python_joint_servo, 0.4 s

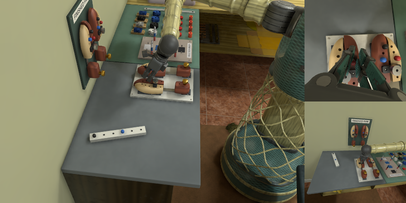R joints 102 89 72 123 -117 -93 110, 553 -598 77, 11 -41 -91, -97 -26 0, 14. Torso joints 589. Base. Camera 1328 98 953, -53 -46 -71, -66 75 2
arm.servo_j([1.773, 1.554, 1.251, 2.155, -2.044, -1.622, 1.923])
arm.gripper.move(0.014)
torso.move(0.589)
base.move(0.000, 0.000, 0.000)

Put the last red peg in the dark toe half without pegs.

arm.servo_j([1.769, 1.553, 1.243, 2.154, -2.050, -1.617, 1.927])
arm.gripper.move(0.000)
torso.move(0.588)
